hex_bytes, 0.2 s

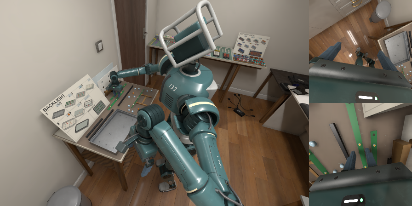R -294 846 963, 0 100 1, -95 0 32, 30. L -37 499 229, -20 97 -12, -50 0 86, 110. Base. Camera 884, 4 69 72, 100 -5 0

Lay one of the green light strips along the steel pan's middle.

8137F8802800800800BB0800800800800800800000800800800
